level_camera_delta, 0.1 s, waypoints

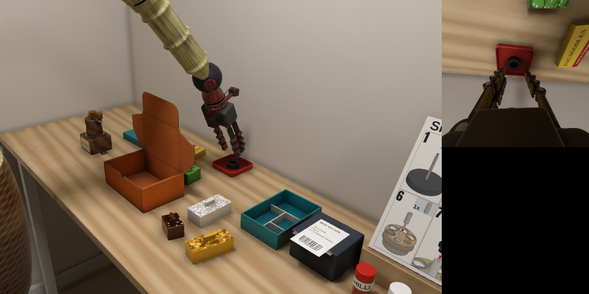R 44 547 1163, 27 90 33, -78 1 62, 47. Base. Camera 625, 1 43 90, 100 -2 0

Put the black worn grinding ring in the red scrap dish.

R471440478500499500523 B501500500
